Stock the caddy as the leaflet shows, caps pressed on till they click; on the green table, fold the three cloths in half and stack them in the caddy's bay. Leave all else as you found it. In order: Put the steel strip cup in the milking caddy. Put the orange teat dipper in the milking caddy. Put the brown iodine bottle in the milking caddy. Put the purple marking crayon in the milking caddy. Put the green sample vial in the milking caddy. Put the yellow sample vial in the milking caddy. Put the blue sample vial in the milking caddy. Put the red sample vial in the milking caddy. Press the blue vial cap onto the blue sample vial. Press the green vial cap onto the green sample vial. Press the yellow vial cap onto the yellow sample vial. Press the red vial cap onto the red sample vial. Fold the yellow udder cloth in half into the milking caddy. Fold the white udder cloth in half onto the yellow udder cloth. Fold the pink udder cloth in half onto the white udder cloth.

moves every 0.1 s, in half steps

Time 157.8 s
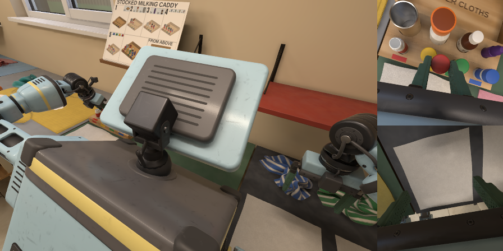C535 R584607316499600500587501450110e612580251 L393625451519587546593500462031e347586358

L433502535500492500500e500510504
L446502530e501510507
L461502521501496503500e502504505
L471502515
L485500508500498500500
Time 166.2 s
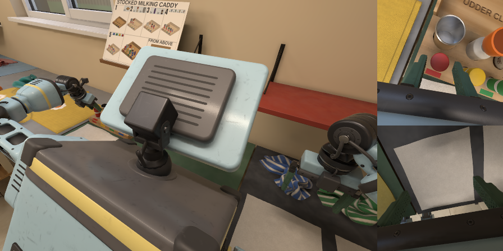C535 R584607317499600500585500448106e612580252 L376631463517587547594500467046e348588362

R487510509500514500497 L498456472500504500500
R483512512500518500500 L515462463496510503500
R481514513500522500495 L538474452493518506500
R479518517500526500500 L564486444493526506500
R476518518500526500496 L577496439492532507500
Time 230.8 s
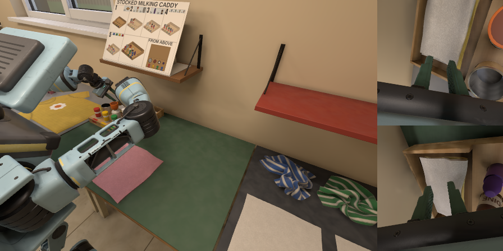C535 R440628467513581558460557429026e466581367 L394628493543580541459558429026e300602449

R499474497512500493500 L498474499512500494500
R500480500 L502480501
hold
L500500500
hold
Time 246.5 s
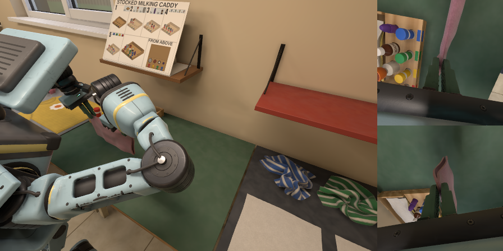C535 R443610385500595530450526418006e493575312 L398610414527595515450527418006e325582445

R456478550512498494500 L455480547512498494500
R457478548512498493495e483480559 L456478546510500494500
R455480547513498495500e482492562 L456478546511500492500
R457480548513498495500e478490560 L455478547511498492500
R457478548512498494500 L455478547511498492500
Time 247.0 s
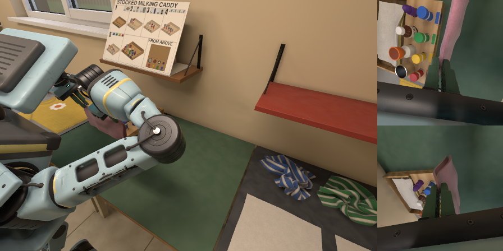C535 R432604399505591540453538420004e488570329 L386604426533591524453538420006e307581448

R456476550513498495500 L456478546512498493500
R459478549514498493500 L456478546512498493500
R466480548514498493500 L463478546512500493495
R479482550517498492500 L477482549513500491500
R491484551520498490500 L489484550518500491500
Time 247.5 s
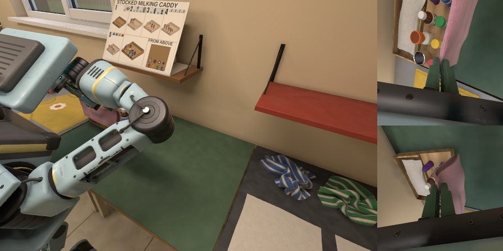C535 R423598412510585552457551425004e480565341 L377598439540585535457551425004e292583447

R498484550521498488500 L498484550520498490500
R503484550521500488500e487490514 L501484549521498488500
R503484550520500490500e485490513 L503484550521500488500
R503484550521500488500 L502484552521500488500
R503484550521500488500 L502484552521500488500
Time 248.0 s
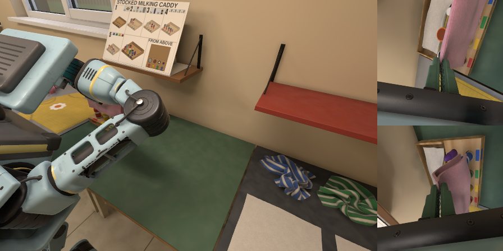C535 R424594425518574565463567435004e476563346 L378595451547573549463567435004e285586447

R503484550521500488500 L501484549521500488500
R503484550521500488500 L501484549521500488500e474508494
R505484551521500488500 L503484550521500488500
R511488552520500490500 L511488552519500489500
R521496554518500491500 L518494555517500488500
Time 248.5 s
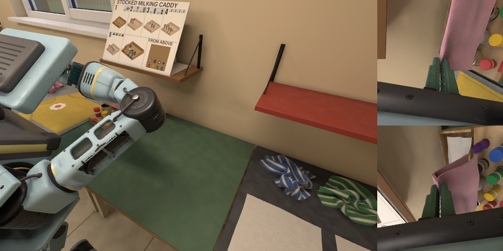C535 R426590440525556579472582450004e473563351 L379591467555557561471582450004e280589446

R526500557517500492500 L528498558516500490500
R532502559515500492500 L532502559515500492500
R534502560515500492500e499514511 L534502558515500492500
R534506558515500492500 L534504558515500492500
R532510555512500493500 L532510555512500493500
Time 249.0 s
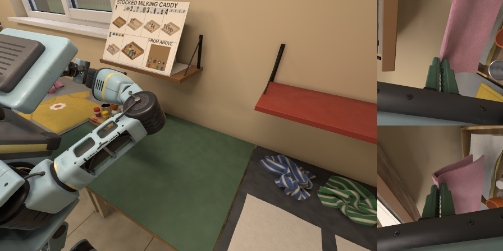C535 R434591454529545585477589461004e472568355 L387591481558545568477589461004e284594447

R529520551509500495500 L531520552510500494500
R528530549 L527530550
R527540546e495518515 L527540546e514516504
R525542545e490512515 L526544543
R522540543 L524542542
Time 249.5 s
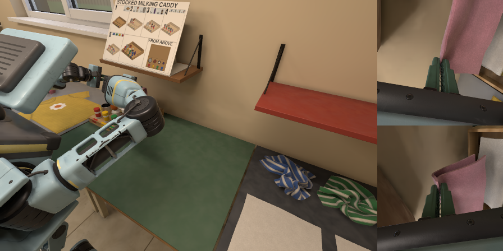C535 R441599468530541586479591464004e471574360 L395600494560541569479591464004e289599448

R524538542 L523538544
R526532543 L523530544
R523524540 L523524540500500500500
R519520535500498500500 L520520536
R515514529 L518516528500500500500
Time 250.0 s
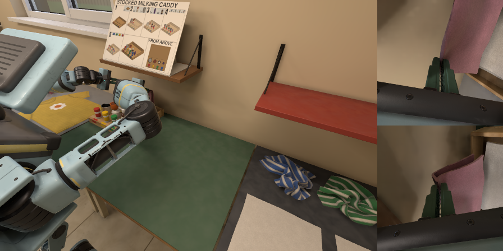C535 R448608479529542586479591463004e468580365 L401608506559541569479591464004e296603449

R515514525500500500500 L513512524
R512510517 L509508518500500500500
R507506512500500500500 L507506512
R504502506 L506504507500500500500
hold
